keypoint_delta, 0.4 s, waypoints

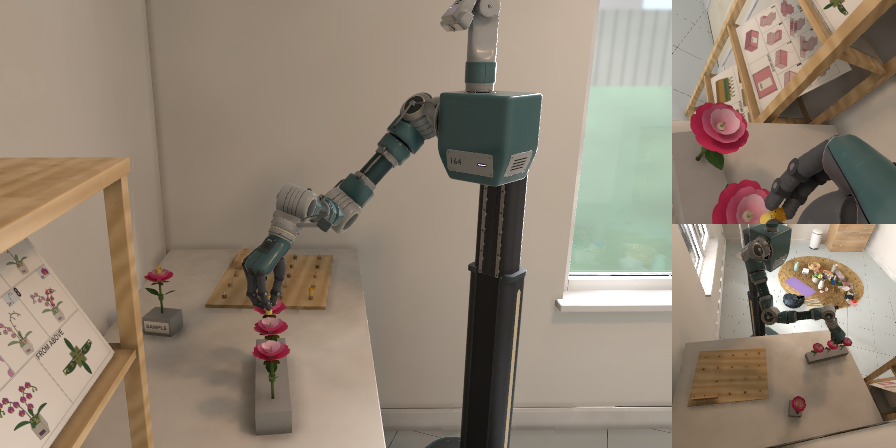R -143 519 1190, 0 100 1, -66 1 -75, 5, tips 15 36 124, 24 55 125, 6 57 126, -10 43 56, -22 42 51. Base. Camera 727, 0 28 96, 100 0 0

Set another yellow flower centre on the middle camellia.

R500503489497500494504499501t500511497i499496499m500494497r500500500l500500500 B500500500
